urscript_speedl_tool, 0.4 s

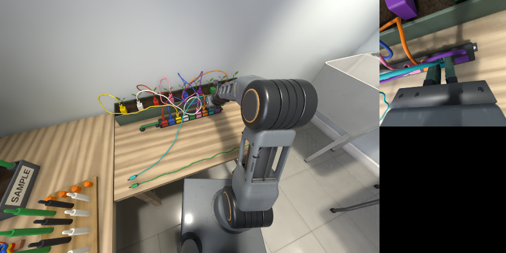R 130 526 556, -11 86 49, 97 0 23, 13. Base. Head 1 53. Camera 603, 0 80 60, 100 0 0

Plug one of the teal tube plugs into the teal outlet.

speedl(in_tool([-0.010, 0.000, 0.022, 0.00, 0.00, 0.00]), a=5)
rq_move(254)
set_base([0.000, 0.000, 0.000])
set_head([0.00, 0.00])
